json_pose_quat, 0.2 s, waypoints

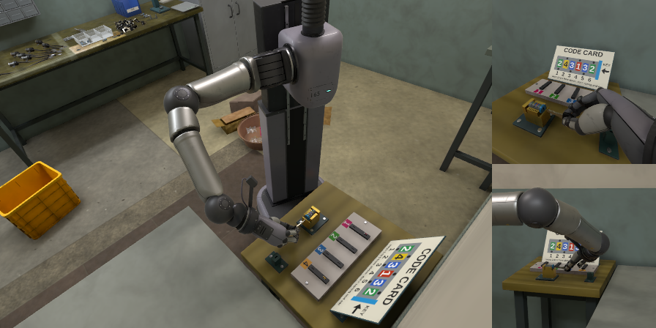R 469 -249 48, -24 66 -71, 93 36 2, 1, tips 13 33 104, 19 47 105, 6 46 105, -8 36 47. Base. Camera 847 -413 695, -70 13 -70, 29 95 -11
{"arm": {"position": [0.469, -0.249, 0.048], "rotation": [0.307, -0.518, -0.767, -0.223], "gripper": 0.001, "thumb": [0.013, 0.033, 0.104], "index": [0.019, 0.047, 0.105], "middle": [0.006, 0.046, 0.105], "ring": [-0.008, 0.036, 0.047]}, "base": [0.000, 0.000, 0.000]}

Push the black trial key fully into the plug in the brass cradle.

{"arm": {"position": [0.467, -0.245, 0.048], "rotation": [0.307, -0.510, -0.772, -0.224], "gripper": 0.000, "thumb": [0.015, 0.050, 0.098], "index": [0.018, 0.041, 0.102], "middle": [0.005, 0.037, 0.101]}}
